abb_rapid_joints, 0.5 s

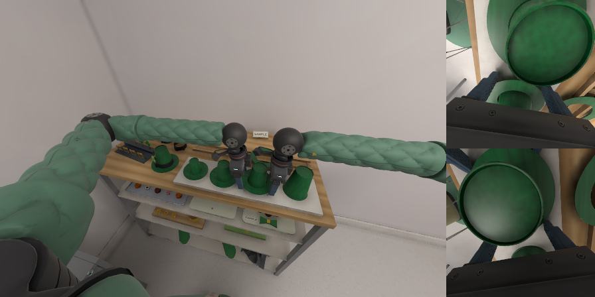R joints 85 42 -92 131 -97 87 -1, 551 -77 39, 0 2 -100, 100 -1 0, 85. L joints 79 43 -86 131 81 -80 -3, 552 42 38, 1 -22 -98, 100 0 1, 85. Torso joints 598. Base. Head 14 39. Camera 145 21 527, 74 19 -64, 25 -97 0
T_ROB_R: MoveAbsJ [85.3,42.4,-92.2,131.0,-96.9,86.9,-0.6], vmax, fine, tool0;
T_ROB_R: g_MoveTo 85.3;
T_ROB_L: MoveAbsJ [79.3,43.0,-86.5,131.0,81.3,-79.8,-2.7], vmax, fine, tool0;
T_ROB_L: g_MoveTo 85.2;
Set_torso [598.1];
Set_base [0.0,0.0,0.0];
Set_head [14.3,39.4];

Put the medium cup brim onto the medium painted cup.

T_ROB_R: MoveAbsJ [84.8,42.8,-92.2,131.1,-97.2,86.3,-1.1], vmax, fine, tool0;
T_ROB_R: g_MoveTo 98.1;
T_ROB_L: MoveAbsJ [78.8,43.4,-86.5,131.0,80.8,-79.1,-3.0], vmax, fine, tool0;
T_ROB_L: g_MoveTo 98.5;
Set_head [14.4,39.4];
